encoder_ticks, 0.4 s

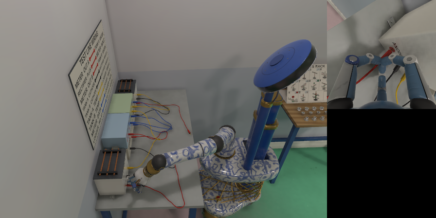R joints -66 56 -63 54 31 58 88, 651 376 35, 60 -4 -80, 34 -89 30, 0, tips 0 -8 133, 6 3 130, -7 6 134. Torso joints 289. Base. Camera 459 1096 1134, 1 -78 -63, -100 1 -3
1293,2685,1328,2667,2404,2704,3055,0,0,-8,133,6,3,130,-7,6,134,289,0,0,2048

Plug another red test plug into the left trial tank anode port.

1295,2696,1323,2666,2400,2679,3058,0,0,3,125,-5,-3,121,8,-5,120,289,0,0,2048
